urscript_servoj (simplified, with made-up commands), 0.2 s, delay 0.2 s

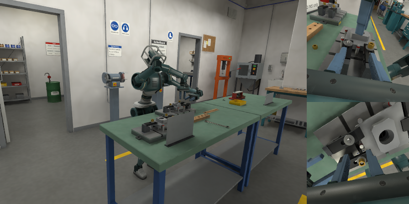R joints 123 5 -120 89 -53 69 89, 436 17 150, -1 0 -100, -37 -93 1, 36. L joints 49 51 -55 93 -39 65 -82, 449 109 122, -12 -97 -21, -99 12 0, 49. Torso joints 397. Base. Camera 1372 -1460 502, -65 73 -23, 74 67 3
right: servoj([2.1502, 0.0880, -2.0857, 1.5461, -0.9317, 1.2123, 1.5584])
right: rq_move(172)
left: servoj([0.8517, 0.8953, -0.9586, 1.6207, -0.6749, 1.1270, -1.4308])
left: rq_move(142)
set_torso([0.397])
set_base([0.000, 0.000, 0.0000])

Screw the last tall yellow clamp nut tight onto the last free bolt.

right: servoj([1.9542, 0.0844, -2.1061, 1.2186, -1.0106, 1.2796, 0.9415])
left: servoj([0.8680, 0.8125, -0.9553, 1.4043, -0.6734, 1.2449, -1.5234])
set_base([0.000, 0.000, 0.0003])
